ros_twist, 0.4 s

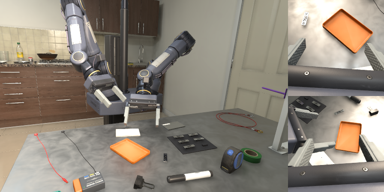R 447 -278 157, 72 36 -59, 46 -89 2, 83. L 506 -198 75, 61 -46 -64, -61 -80 0, 110. Camera 1005 -535 342, -80 55 -26, 56 83 4

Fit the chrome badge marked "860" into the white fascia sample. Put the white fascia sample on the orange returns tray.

right_twist: {linear: {x: 0.202, y: 0.081, z: -0.070}, angular: {x: -0.03, y: 0.07, z: 0.40}}
right_gripper: {position: 0.061}
left_twist: {linear: {x: -0.091, y: -0.016, z: 0.015}, angular: {x: 0.00, y: 0.00, z: 0.27}}
left_gripper: {position: 0.110}
